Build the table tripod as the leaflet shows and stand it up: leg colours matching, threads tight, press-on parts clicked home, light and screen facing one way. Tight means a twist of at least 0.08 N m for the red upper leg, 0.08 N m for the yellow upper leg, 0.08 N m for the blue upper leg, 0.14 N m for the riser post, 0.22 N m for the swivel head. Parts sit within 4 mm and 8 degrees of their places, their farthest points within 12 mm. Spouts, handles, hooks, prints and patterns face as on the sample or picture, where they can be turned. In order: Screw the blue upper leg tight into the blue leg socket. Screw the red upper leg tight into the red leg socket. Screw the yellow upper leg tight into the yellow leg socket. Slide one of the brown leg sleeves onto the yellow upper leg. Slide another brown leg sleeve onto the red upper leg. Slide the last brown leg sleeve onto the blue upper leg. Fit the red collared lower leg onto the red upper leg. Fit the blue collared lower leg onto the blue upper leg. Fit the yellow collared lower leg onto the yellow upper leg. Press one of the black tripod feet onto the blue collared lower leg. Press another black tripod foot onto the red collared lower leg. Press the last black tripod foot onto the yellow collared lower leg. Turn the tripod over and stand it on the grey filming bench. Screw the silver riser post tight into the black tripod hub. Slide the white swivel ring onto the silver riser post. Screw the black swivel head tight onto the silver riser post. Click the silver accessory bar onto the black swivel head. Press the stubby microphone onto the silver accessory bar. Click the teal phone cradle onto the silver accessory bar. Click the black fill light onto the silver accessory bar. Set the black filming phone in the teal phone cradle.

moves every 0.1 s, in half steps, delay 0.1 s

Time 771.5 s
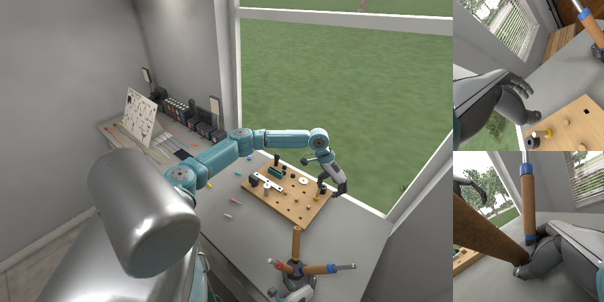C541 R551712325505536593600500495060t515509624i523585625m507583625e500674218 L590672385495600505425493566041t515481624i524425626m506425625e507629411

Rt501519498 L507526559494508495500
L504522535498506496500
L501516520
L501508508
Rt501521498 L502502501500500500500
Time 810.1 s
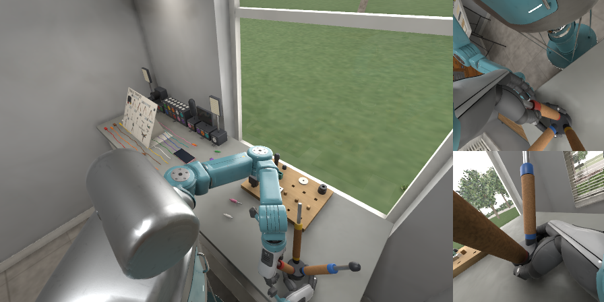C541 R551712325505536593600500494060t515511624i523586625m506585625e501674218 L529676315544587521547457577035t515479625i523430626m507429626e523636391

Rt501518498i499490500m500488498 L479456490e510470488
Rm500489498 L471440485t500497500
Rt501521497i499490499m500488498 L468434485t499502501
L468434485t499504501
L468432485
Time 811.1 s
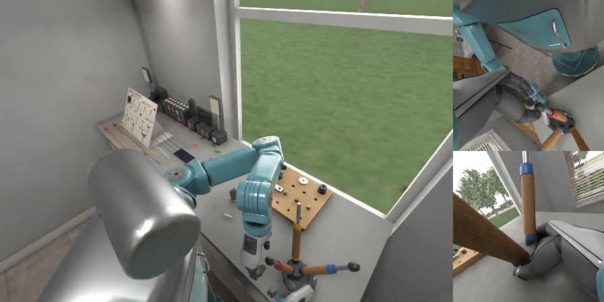C541 R551712325505536593600500495060t515509624i524585626m506584625e501674218 L516647311542588522543459581036t515479625i524427626m507427626e527617383

Rt501520498m500490499 L523482581490460499500
Rt501522497i499491499m500489498 L535494594489452498500
Ri499490499 L540500603489448498500
L542504607487448497500e395516600
Rt501520498i499491500 L542508607488448495500e385510591
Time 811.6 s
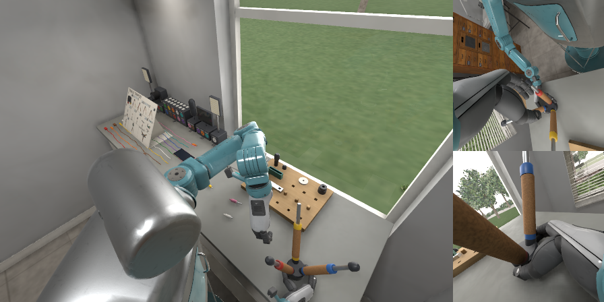C541 R551712325505536593600500495060t515509624i524585625m507584625e501674218 L522642334533590528507468594038t515480625i524427626m507427626e511619407

Rt501519498m499490498 L541514606488448495500
Rt501518499i499492500m499491499 L542520605487448497500
L542526605487448497500
L540530603489448498500
Rt501521497i500491499m500489498 L539534602490448497500
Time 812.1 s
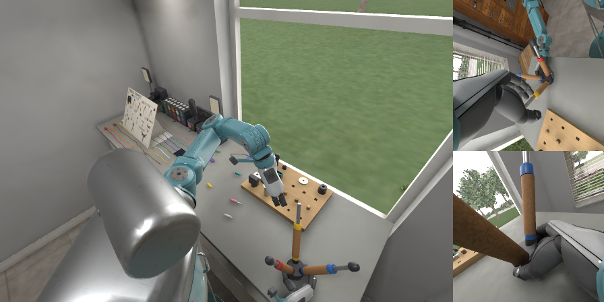C541 R551712325505536593600500495060t515509624i523585626m506583625e500674218 L533647363522593530460480590038t515480625i524427626m507427626e480621427

Rt501523497i500490500m500488498 L540536603488448495500
Rt501524497i499489500 L540536603488448495500
Rt501523497 L539536602487448497500
Rt501522497i499490499m500489498 L539538602487448497500
L539540602487448497500
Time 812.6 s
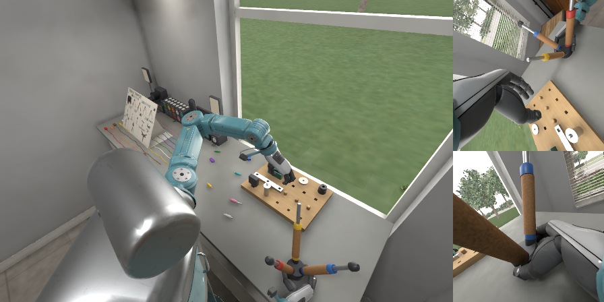C541 R551712325505536593600500495060t515509624i524585626m507583625e500674218 L543656390510596527422491562038t515480625i524427626m507427626e460618430

Rt501524497i499489499m500488498 L539544599488448495500e492504501
Rt501522497i499490499 L538550596488448495500e499510502
L538554594487448497500
Rt501520498i499491500m500489499 L537560592487448497500
Rt501519498m500490498 L536562589487446497500
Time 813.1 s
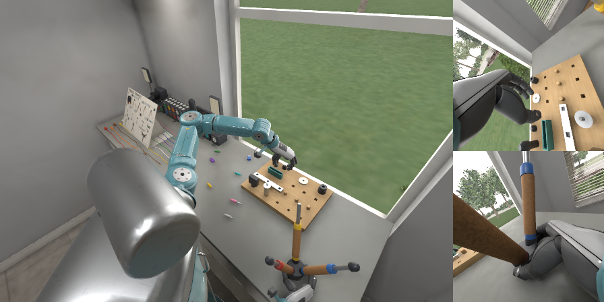C541 R551712325505536593600500495060t515509624i524585625m507583625e500674218 L552667415503598519403498523038t515480625i524427626m507427626e458618430

L536564589487446497500
L535564588488448495500
L533564581488452495500
Rt501520497 L531562571490458497500
L525554556491466498500
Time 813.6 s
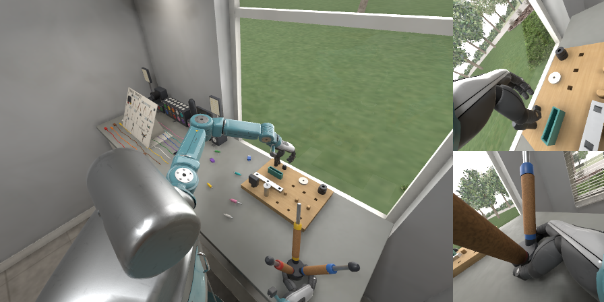C541 R551712325505536593600500495060t515509624i523585626m507584625e500674218 L561686442499600505404501470038t515480625i524427626m507427626e468623430

L520544541494474498500
L513532525497484497500
Rt501519499 L508524512498492499500
Rt500518499i500492500m499491499
Rt500517499
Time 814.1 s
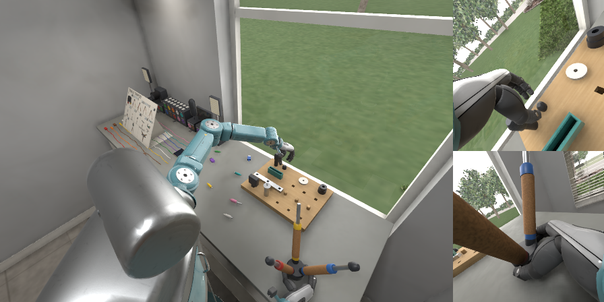C541 R551712325505536593600500495060t515509624i523585626m507583625e500674218 L566696452500600500413500451038t515480625i524427626m507427626e476628428

Ri500493500 L501500498
Rt501520498i499491500m500490499
Rt501522497i499490499m500489498
Rt501523497 L501506498500498500500
L501514498
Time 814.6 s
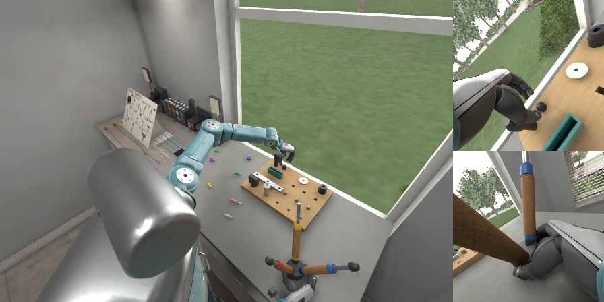C541 R551712325505536593600500495060t515509624i524585626m507583625e500674218 L566697452500600500413500451038t515480625i524427626m507427626e476628428

Rt501521497 L503524500
Rt501520498i499491500 L503532500
Rt501519498m500490498 L501532498
Rt501518499i499492500m500491499 L501526498t500496500i500504500m500503500
Rt501517499i500493500 L500518500t500494500i500506500m500506500
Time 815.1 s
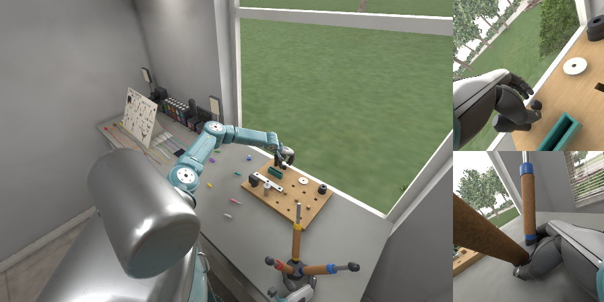C541 R551712325505536593600500495060t515509624i524585626m507583625e500674218 L566702452500600500413500450038t515480625i524427626m507427626e478630427

L500510500t500494500i500506500
Rt501520497i499491499m499490498 Lt500495500i500506500m500506500
Rt501522497i499490499m499489498 Lt500495500i500506500m500506500
Rt501523497 Lt500495500i500506500m500506500
Rt501521498 Lt500495500i500506500m500506500
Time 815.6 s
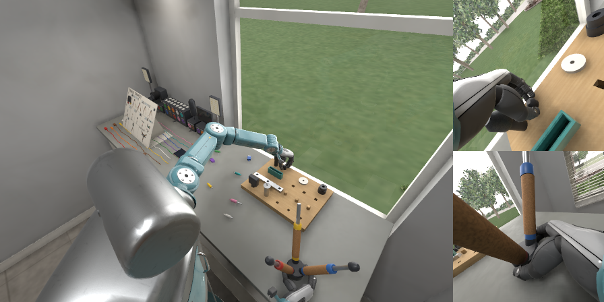C541 R551712325505536593600500495060t515509624i524585625m506583625e500674218 L566706452500600500413500450022t515472625i524435626m507435626e479631427

Rt501519498i499492500m500490498 Lt500500499i500507499m500501499
Rt501518499m500491499 Lt500494498i500503499m500503498
Rt501517499i500493500 L500498500t501487496i499504498m499505497
L500494500
Rt501519498i499492500 L500482500
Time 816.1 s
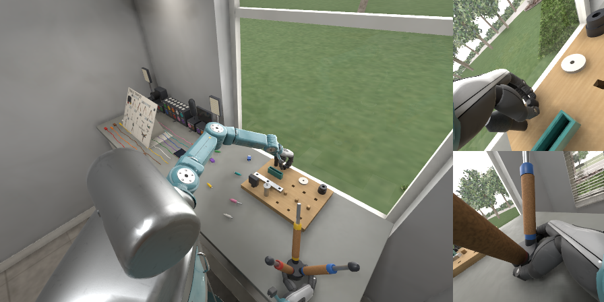C541 R551712325505536593600500495060t515509624i524585626m507583625e500674218 L566706452500600500413500450017t515471624i524439626m506438625e479631427

Rt501521497i499491499m500490498 L500472500i499505498
Rm500489498 L500466500
L500466500t500490498
Rt501520498i499491500m500490498 L500470500
Rt500518499i499492500m499491499 L500480500
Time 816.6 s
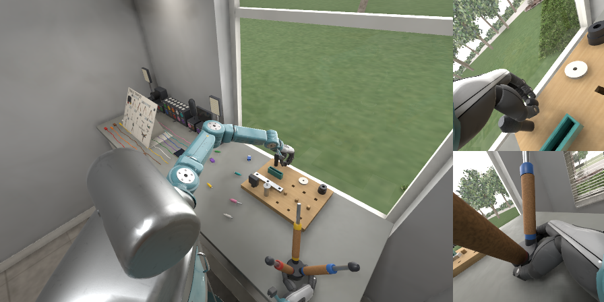C541 R551712325505536593600500495060t515509624i524585625m507583625e500674218 L566698452500600500413500450016t516470624i524439625m506438625e477629427

Rt500516499i499493500m499492499 L500490500
Rt500515499
Rt501517499
Rt501520498i500492500m500490499
Ri500491500 L500500497
Rt501521498 L498496490498502499500
